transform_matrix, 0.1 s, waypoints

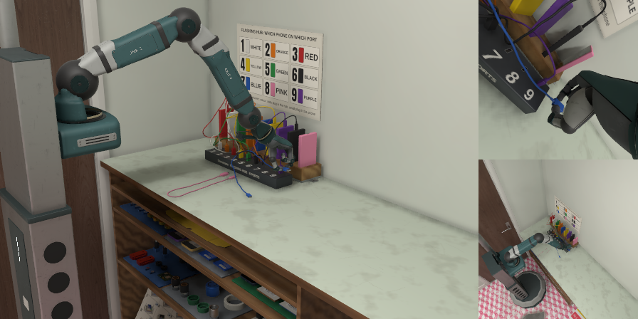R 680 -169 68, 5 -24 -97, 100 2 5, 5, tips 18 33 107, 18 59 108, 6 45 63. Base. Camera -550 -1573 732, 56 76 -32, 80 -60 -1
matrix: -0.009 0.999 0.053 0.680 0.971 0.022 -0.238 -0.169 -0.239 0.049 -0.970 0.068; gripper: 0.005; thumb: 0.018 0.033 0.107; index: 0.018 0.059 0.108; middle: 0.006 0.045 0.063
base: 0.000 0.000 0.000

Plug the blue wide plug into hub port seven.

matrix: -0.015 0.998 0.056 0.680 0.973 0.028 -0.227 -0.169 -0.229 0.051 -0.972 0.054; gripper: 0.000; thumb: 0.018 0.042 0.103; index: 0.020 0.049 0.102
